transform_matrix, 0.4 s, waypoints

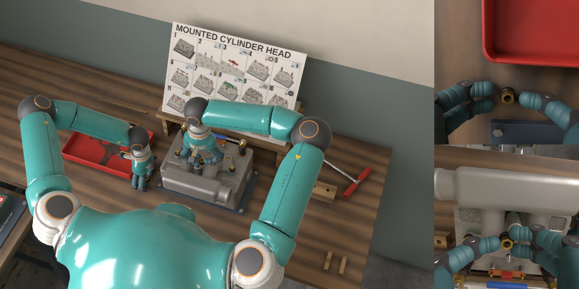R 391 1 215, 0 0 -100, -7 100 0, 9, tips 0 -15 129, 12 10 131, -12 12 131. L 411 203 1, 0 0 -100, 100 -9 0, 27, tips 0 23 130, 12 -21 130, -12 -21 131. Base. Camera -427 -299 1531, 55 17 -82, 27 -96 -2
right matrix: -0.998 -0.068 -0.002 0.391 -0.068 0.998 -0.003 0.001 0.002 -0.003 -1.000 0.215; gripper: 0.009; thumb: 0.000 -0.015 0.129; index: 0.012 0.010 0.131; middle: -0.012 0.012 0.131
left matrix: 0.088 0.996 -0.001 0.411 0.996 -0.088 0.001 0.203 0.001 -0.001 -1.000 0.001; gripper: 0.027; thumb: 0.000 0.023 0.130; index: 0.012 -0.021 0.130; middle: -0.012 -0.021 0.131
base: 0.000 0.000 0.000

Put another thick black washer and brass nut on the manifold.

right matrix: -0.998 0.067 -0.001 0.392 0.067 0.998 0.000 0.014 0.001 0.000 -1.000 0.217; gripper: 0.000; thumb: 0.000 -0.009 0.126; index: 0.012 0.006 0.128; middle: -0.012 0.006 0.128
left matrix: 0.088 0.996 0.001 0.412 0.996 -0.088 0.001 0.203 0.001 0.001 -1.000 0.002; gripper: 0.028
